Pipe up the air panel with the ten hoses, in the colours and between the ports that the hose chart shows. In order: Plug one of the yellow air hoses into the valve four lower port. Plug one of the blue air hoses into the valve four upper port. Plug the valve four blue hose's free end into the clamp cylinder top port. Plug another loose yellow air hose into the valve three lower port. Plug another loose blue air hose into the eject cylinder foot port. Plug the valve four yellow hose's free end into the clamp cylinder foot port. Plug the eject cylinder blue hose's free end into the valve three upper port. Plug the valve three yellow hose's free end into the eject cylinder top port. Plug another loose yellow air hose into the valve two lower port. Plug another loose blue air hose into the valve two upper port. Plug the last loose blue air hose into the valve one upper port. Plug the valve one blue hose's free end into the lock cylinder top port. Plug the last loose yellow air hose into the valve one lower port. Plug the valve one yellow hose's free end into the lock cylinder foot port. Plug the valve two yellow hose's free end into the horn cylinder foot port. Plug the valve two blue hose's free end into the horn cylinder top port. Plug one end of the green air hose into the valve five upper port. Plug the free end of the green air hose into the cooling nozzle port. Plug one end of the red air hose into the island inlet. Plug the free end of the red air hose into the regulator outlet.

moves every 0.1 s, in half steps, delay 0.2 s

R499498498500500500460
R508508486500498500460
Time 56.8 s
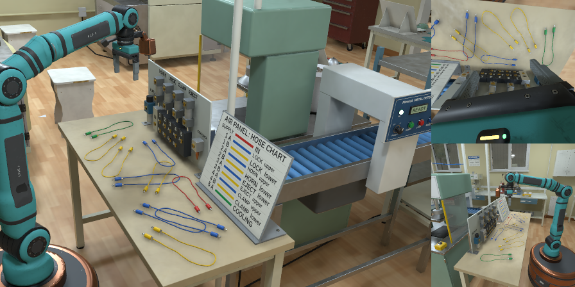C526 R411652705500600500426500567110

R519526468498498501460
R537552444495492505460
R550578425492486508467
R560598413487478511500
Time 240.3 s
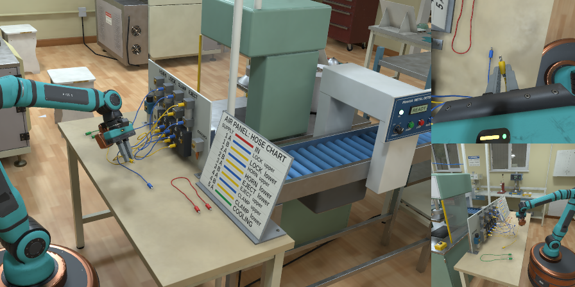C526 R419712651541587473447498415012

R428432617482436505500
R432442624480436505500
R436454632476436504500
R444462638473438501500
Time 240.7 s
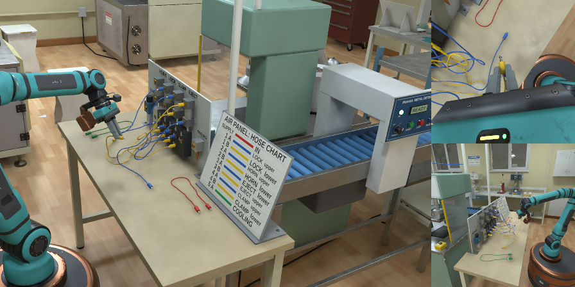C526 R406699670546587482482489402012

R454472641468442497500
R468480645463446492500
R487488648460452489500
R510494648459456484500
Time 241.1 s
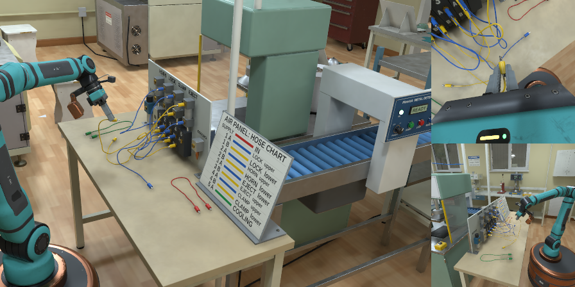C526 R397692694552584485518472406012

R544502639463464483500
R575510625469470483500
R606516605479478486500
R624518583484486489500
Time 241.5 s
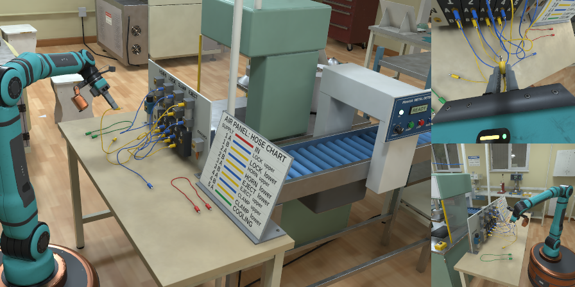C526 R400692719563575480537448423012

R630516555492492492500
R624514533495496495500
R601510516
R577506505
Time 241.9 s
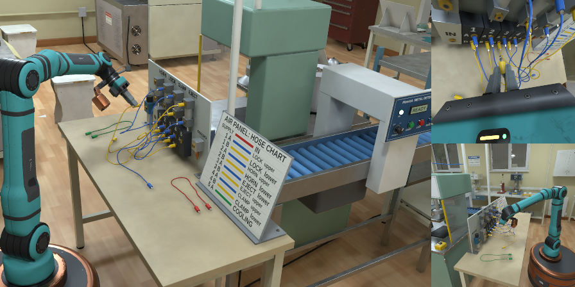C526 R421695733569569479540439432012

R546504500
R521500498
hold
hold
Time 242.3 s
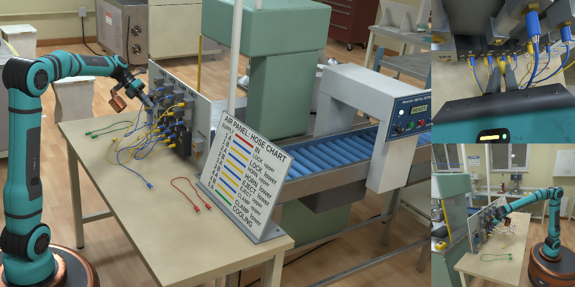C526 R434697735570568479540438432012

hold
hold
hold
R502498494
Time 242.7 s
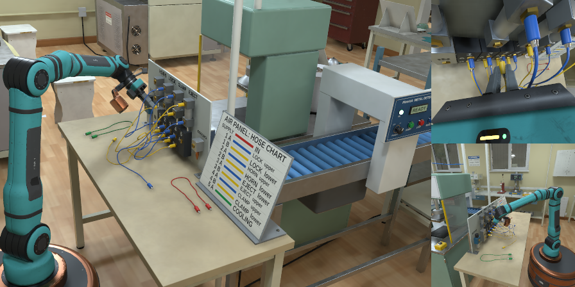C526 R434697735570568479540439432012

hold
hold
R501496498
hold
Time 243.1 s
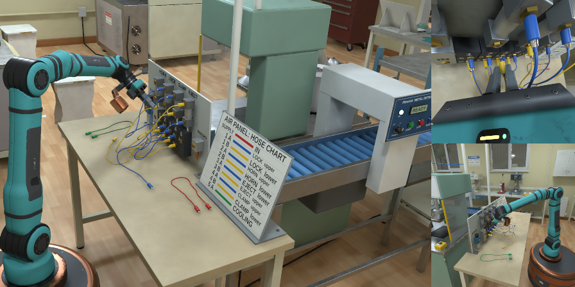C526 R434697735570568479540439432012

hold
hold
hold
hold
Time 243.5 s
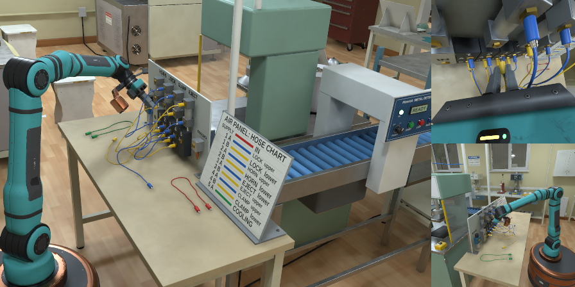C526 R434697735570568479540439432012

R505498504499502502500
R510498507
R516498511
R518498511
R518498509
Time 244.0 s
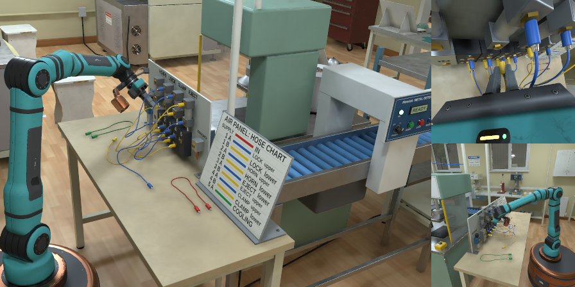C526 R436697736569569478540439432012

R517498507
R517498505501498498500
R517498505
R521500508503496497500
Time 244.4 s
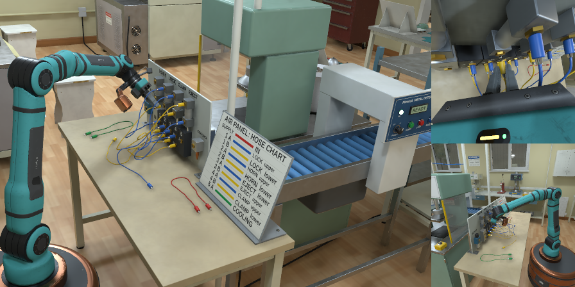C526 R439697738569569478540439432012

R524500509504496495500
R528502510
R532502511504494493500
R530504511
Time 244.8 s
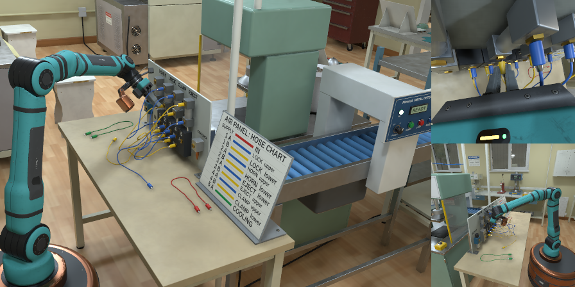C526 R440697739570568479540439432012

R521502506
R510500503501498498500
R498498499499502502500
R495496496
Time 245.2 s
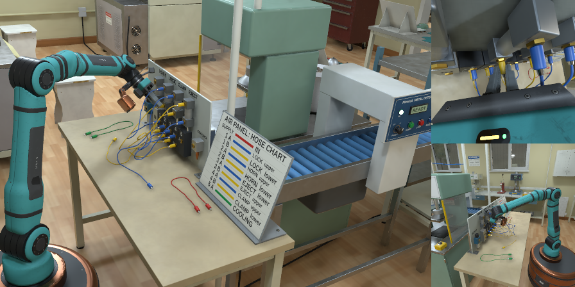C526 R441697739570568479540439432012

R495496495499502502500
R497496495500500500500
hold
hold
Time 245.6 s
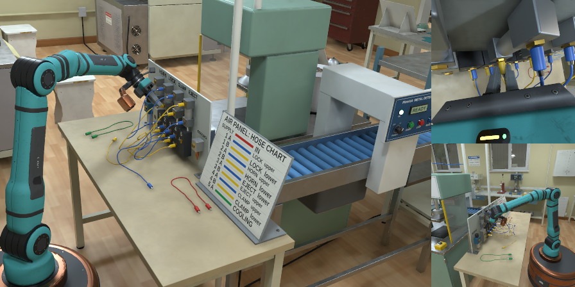C526 R441697739569569478540439432012

R497496495500500500510
R497496495500500500508
hold
hold
R497498497
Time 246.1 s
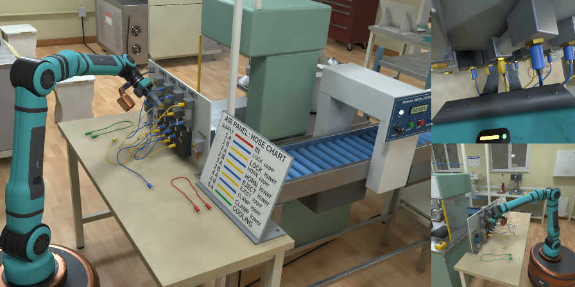C526 R440696739569569478540439432020

R477490493503498503500
R451484488507494504500
R421494484514486510500
R402516485523478515513
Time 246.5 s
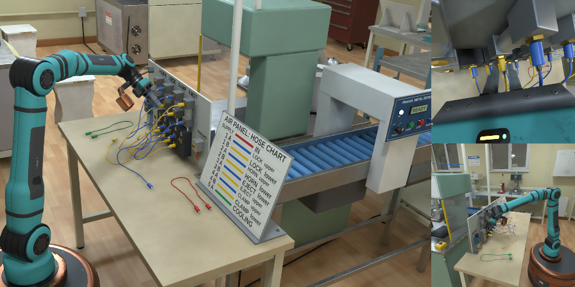C526 R437696739568570480541440431020

R388546491529470523500
R383568496532462526500
R380582497533458532500
R380588499532458534500
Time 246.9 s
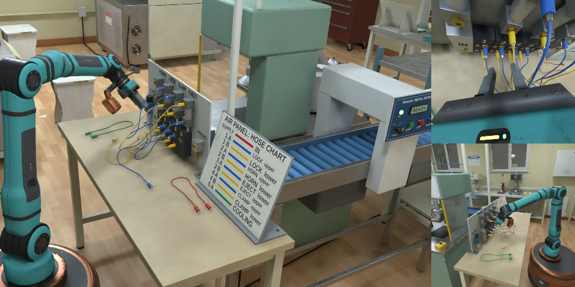C526 R419702737562578501558455432033

R382588500531458538500
R384588500529458537500
R394582501524462534500
R408576501519468530500
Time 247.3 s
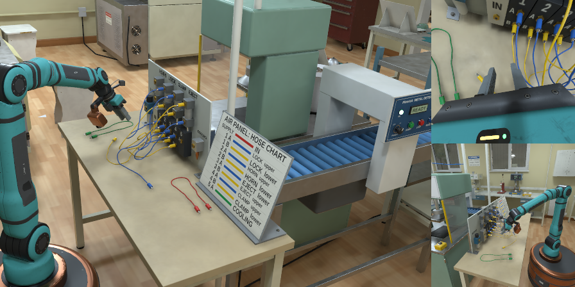C526 R398717738542586530580481443033

R432564504512476524500
R455554504508484517500
R477532502
R490516499503496505500
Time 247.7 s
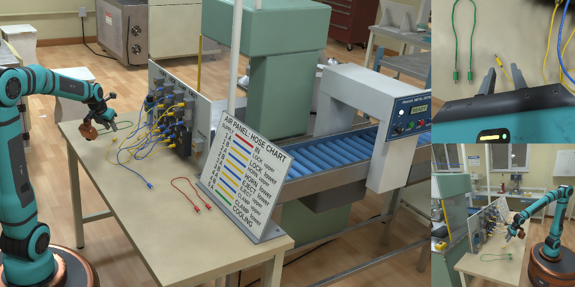C526 R385729738523587543590498455033

hold
hold
hold
R503508505
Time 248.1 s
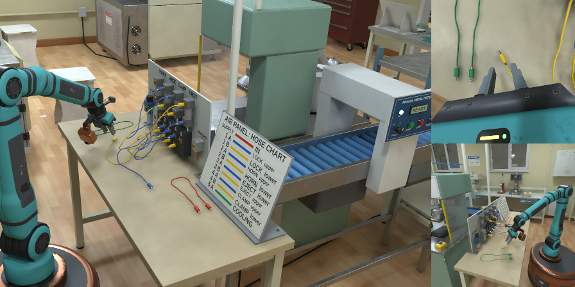C526 R384732738521587544590500457033

R506520510
R510534517
R511540520
R511542520
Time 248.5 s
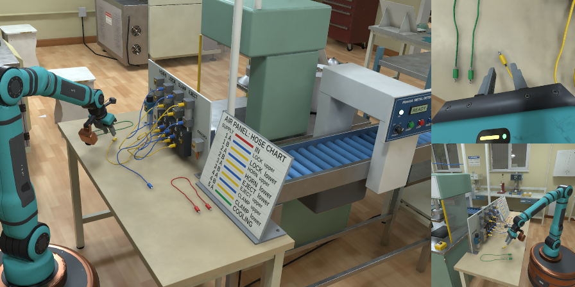C526 R385735740521587544590500457033

R509540519500498500500
R506532514
R506522510
hold
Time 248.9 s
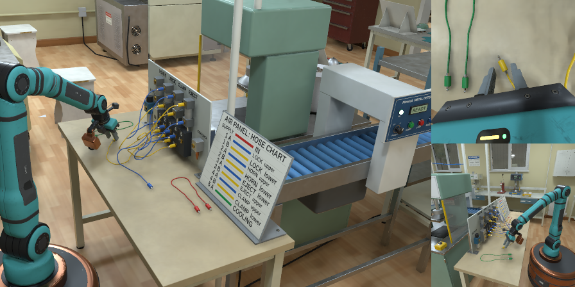C526 R387742744520588544591500458033

R502502501
hold
R501498498500500500467
hold
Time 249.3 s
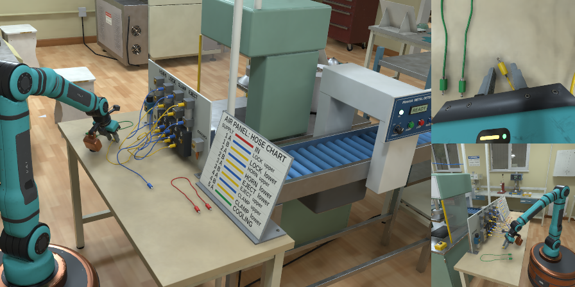C526 R387744745520588544591500458033

hold
hold
hold
hold
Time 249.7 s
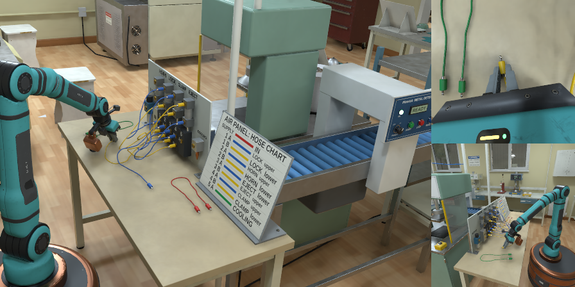C526 R387744745520588544591500458012

R506470500500506500500
R515442504500512500500
R537408510500524500500
R557390518501534498500
R574378525501542498500
R581372529501546498500
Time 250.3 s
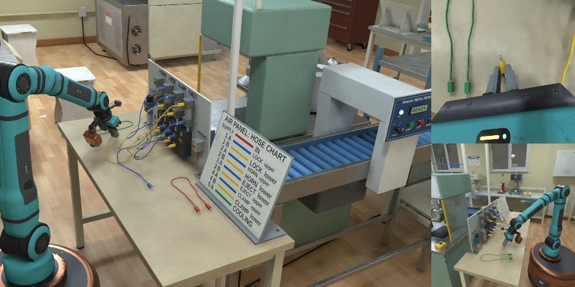C526 R391734746524588542587500450012

R585372530502548499500
R586374528502548499500
R582388527501544498500
R574404525501538498500
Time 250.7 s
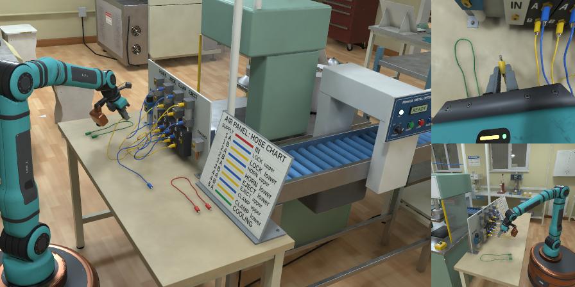C526 R405712751534588534570500428012

R562436524501530498500
R552466521501520498500
R534488514
hold
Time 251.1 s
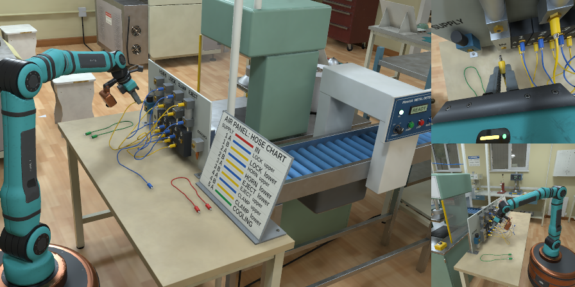C526 R417697756541587526552500415012

hold
R499496498
hold
hold
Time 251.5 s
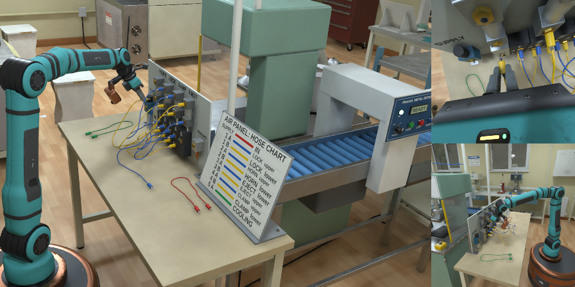C526 R421697757542587524550500413012

R506498502
R513498504
R521498508
R522498510
R518498509
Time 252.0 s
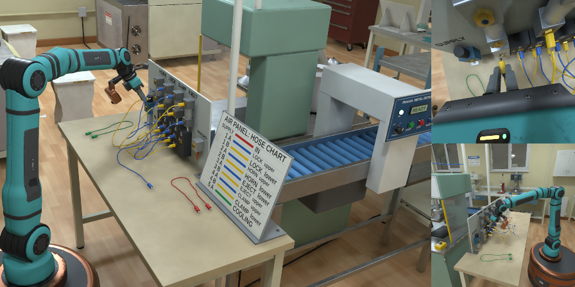C526 R422697758542587524550500414012

R517498507
R517496507502500499500
R519498507503500497500
R520500510504500495500
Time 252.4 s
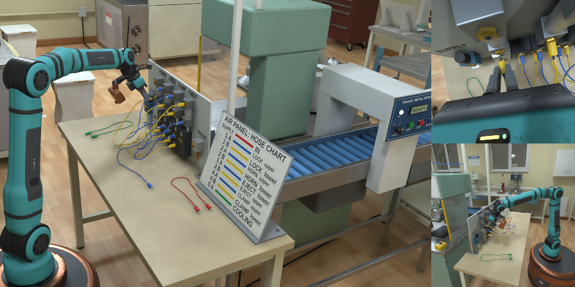C526 R425697760542587524550500414012

R523502513504500493500
R525502513504500493500
R529504516506500493500
R527504516506498493500
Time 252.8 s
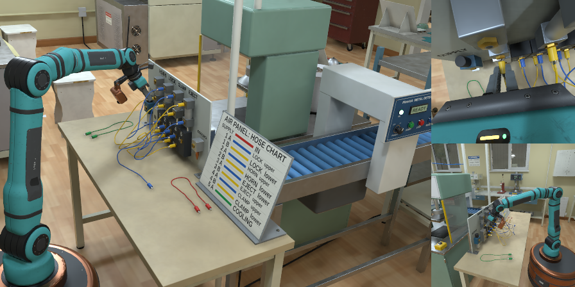C526 R427697761544586525550500413012

hold
R507500504501498498500
R496496499499500504500
R493494496499500504500
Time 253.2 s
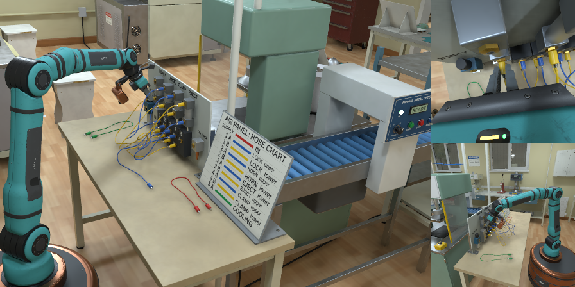C526 R428697761544586525550500413012

R491494493
hold
hold
R499496496 B500500500
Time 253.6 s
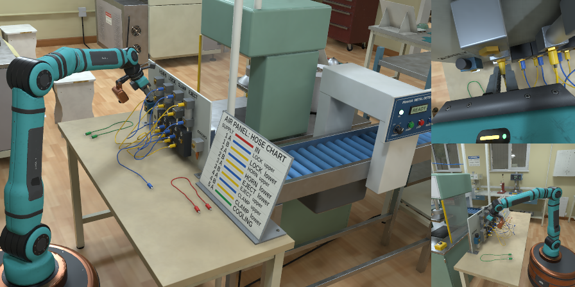C526 R428697761543587525550500413012

hold
hold
hold
hold
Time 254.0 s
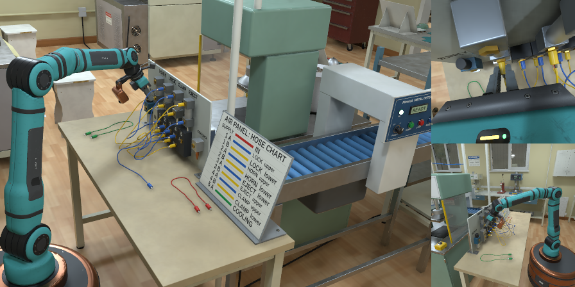C526 R428697761543587525550500413012

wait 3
R499496498500500500510
R499498498500500500508
hold
R487492488
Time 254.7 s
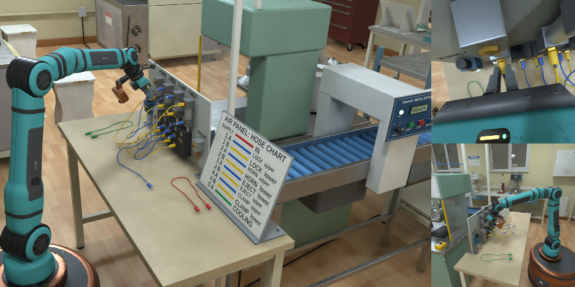C526 R428697761543587525550500413022

R464478471499504502500
R442470440499510502500
R435470407500520500517
R439482379500528500500
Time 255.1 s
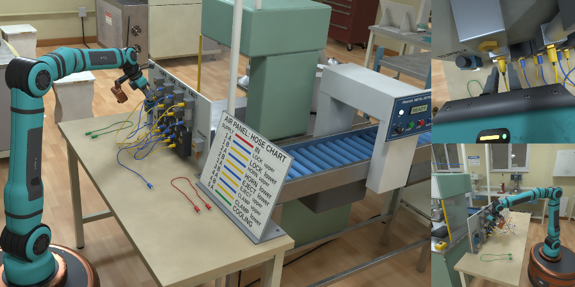C526 R425695759542587524549500413020

R446494360500536500500
R459508351499540502500
R468516348498542499500
R483524346498544501500
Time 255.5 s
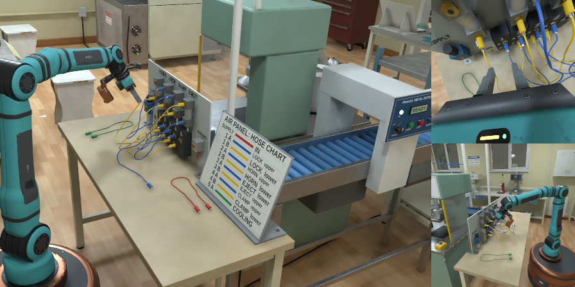C526 R414693738546587517534500406037

R496532345498546499500
R514540348499546502500
R529546352499546502500
R542552358499544502500
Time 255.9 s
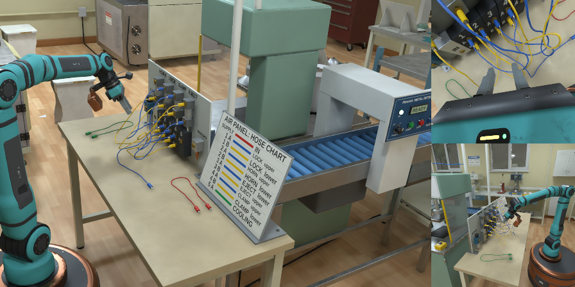C526 R411698712549587504508500400037

R549558362498544501500
R554562366498544499500
R558562369498544499500
R559564371498544499500
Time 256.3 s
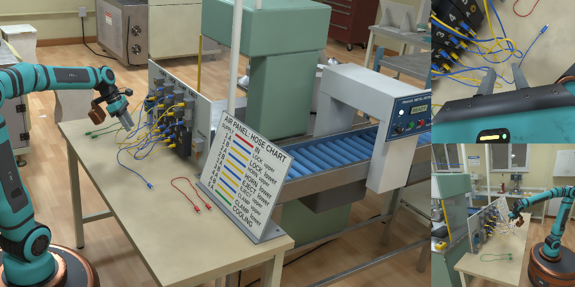C526 R418707688547588491482500402037

R559566373500544500500
R554568382500540500500
R548566395500536500500
R538560417498526501500
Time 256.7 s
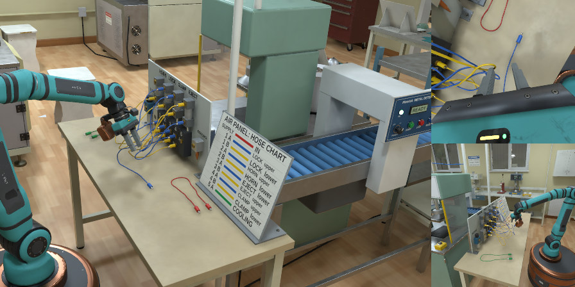C526 R428719666543588479457500410037

R523554432498518501500
R510546443495514503500
hold
R499498496500500500500 B500500500
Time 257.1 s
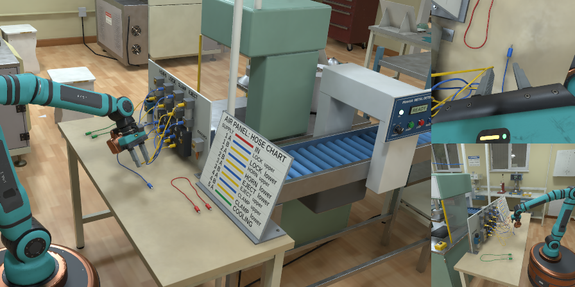C526 R435727657543587477447503415042

R499496496
hold
R500510479494510507503
R499510481
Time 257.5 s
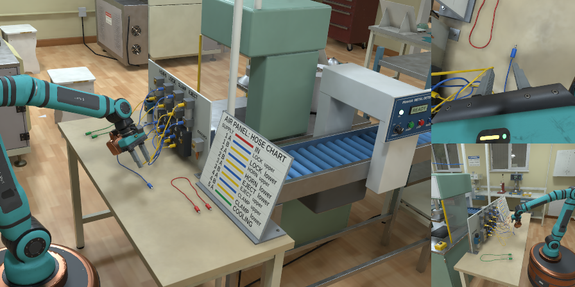C526 R436726658547587483452509413040

R497508481
R500508485
R499506487
R499506487
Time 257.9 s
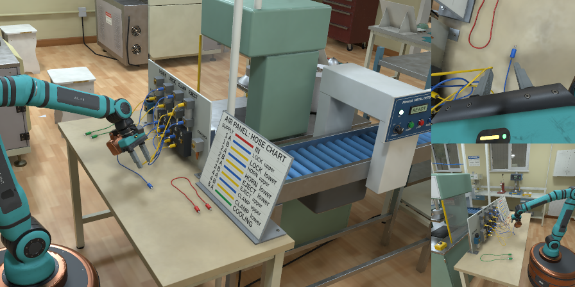C526 R436726658546587482451508413046

R499504487
R501504490
R501504490
R500504492
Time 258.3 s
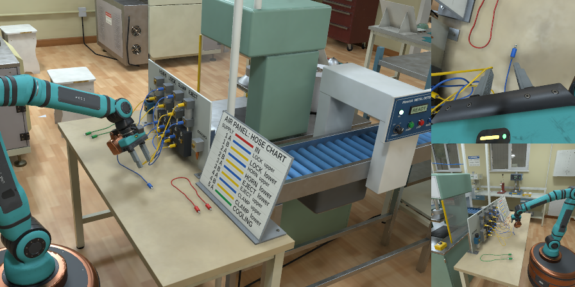C526 R436726658545587481450508414045

R500504492
R502504494
R502502499498506508500
R503494513501504519500
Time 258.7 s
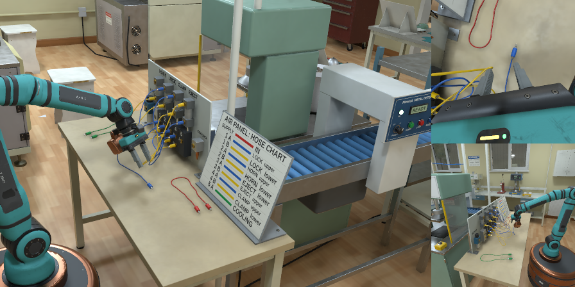C526 R436726659545587481450507414045

R503486528505504533500
R502476536511502543500
R498466537516502546503
R491454531520502547500
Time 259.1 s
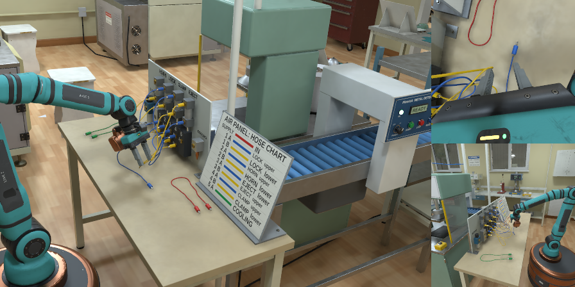C526 R436725662535592482448503415043

R484444520520502545500
R478434511520500539500
R475430499516500532500
R474428490512500522500
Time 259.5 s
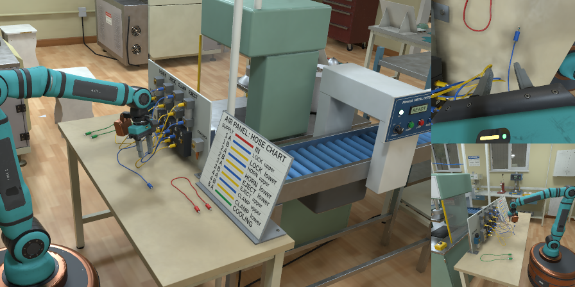C526 R435717667508599493447498415046

R474432482508500515500
R476438481
R480452482
R489470489
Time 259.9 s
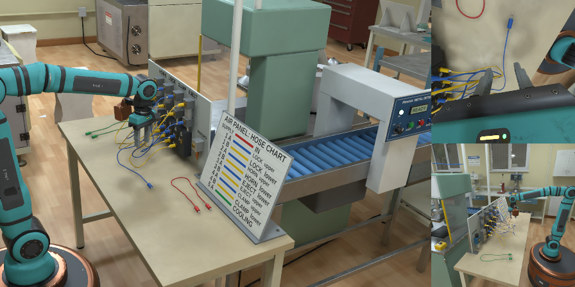C526 R430705665495600501448498415046

R495488495
hold
hold
hold
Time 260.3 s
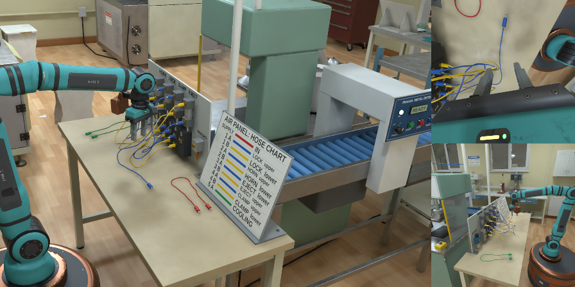C526 R429700664494600501448498415046

hold
hold
R496498499
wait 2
R498498499
hold
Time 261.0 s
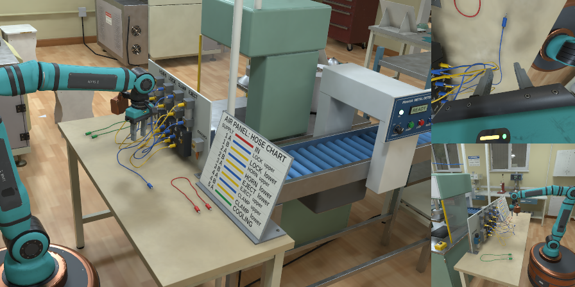C526 R428700664494600501448498415046

hold
R503504476498500491492
R508514450493500481500
R515534425486500469500
R521554417480500459500
R530582430474502451500
R531600449470502450500
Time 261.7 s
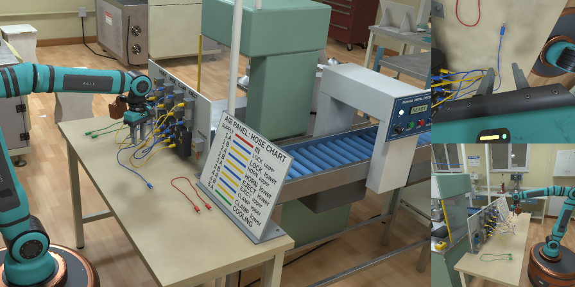C526 R430704655506600496448499415038

R528608473471504456500
R522600489477504464500
R513582499486502475500
R506562502492502483500
